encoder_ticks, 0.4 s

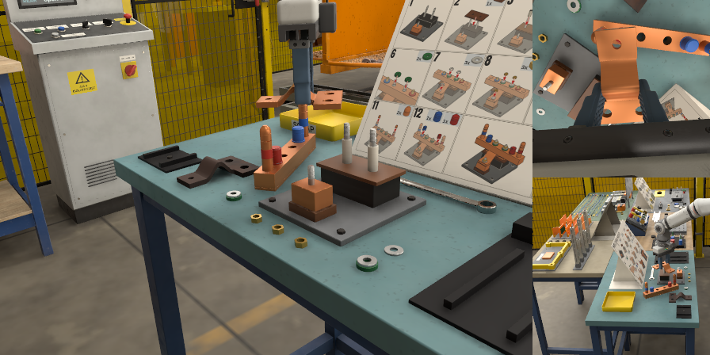R joints 24 33 88 0 58 13, 595 -239 982, 0 0 -100, 60 80 0, 38. Torso joints 480. Base. Camera 253 -817 1120, 40 84 -36, 89 -45 -6
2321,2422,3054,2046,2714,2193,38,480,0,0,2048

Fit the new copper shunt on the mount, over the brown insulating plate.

2410,2475,2966,2045,2744,1634,0,480,0,0,2048
